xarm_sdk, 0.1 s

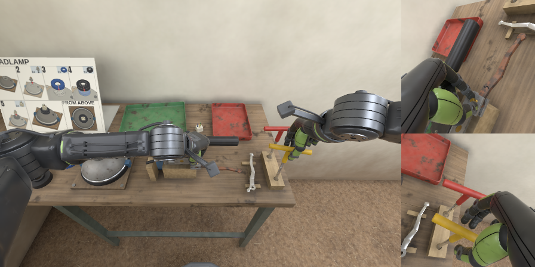R 415 -250 956, -6 9 -99, 96 -28 -8, 34, tips 15 22 125, 24 71 126, 6 71 125, -10 40 66, -21 39 59. L 431 13 879, 7 8 -99, -83 56 -1, 0, tips 15 -39 124, 17 -56 125, 6 -44 70, -10 -40 62, -21 -39 55. Base. Head 0 47. Camera 102 -1 1356, 68 0 -73, 0 -100 0
right.set_servo_cartesian([415.0, -250.5, 956.0, -175.2, -3.7, 73.2])
right.set_gripper_position(300)
right.move_thumb(15.2, 22.3, 124.6)
right.move_index(23.9, 71.1, 125.6)
right.move_middle(6.2, 71.2, 124.9)
right.move_ring(-9.7, 40.3, 66.2)
right.move_little(-21.3, 39.4, 59.3)
left.set_servo_cartesian([431.5, 12.9, 879.3, -179.4, 6.2, -123.7])
left.set_gripper_position(0)
left.move_thumb(15.0, -38.7, 124.0)
left.move_index(17.1, -56.2, 125.4)
left.move_middle(6.4, -44.0, 69.6)
left.move_ring(-9.8, -39.9, 61.8)
left.move_little(-20.6, -39.3, 55.4)
base.move(0.0, 0.0, 0.0)
head.move(0.1, 46.9)

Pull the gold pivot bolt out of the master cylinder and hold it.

right.set_servo_cartesian([414.8, -250.6, 956.0, -175.2, -3.7, 73.2])
right.set_gripper_position(299)
right.move_thumb(15.1, 22.4, 124.6)
right.move_index(24.0, 71.2, 125.6)
right.move_middle(6.4, 71.5, 124.9)
right.move_ring(-9.7, 40.3, 66.3)
right.move_little(-20.9, 39.5, 59.1)
left.set_servo_cartesian([431.1, 12.7, 879.5, -179.5, 6.2, -123.7])
left.move_thumb(17.0, -51.7, 118.6)
left.move_index(18.9, -41.7, 119.6)
left.move_middle(6.4, -44.0, 66.6)
left.move_ring(-9.8, -39.9, 58.8)
left.move_little(-20.8, -39.1, 54.1)
base.move(0.0, -0.1, 0.0)
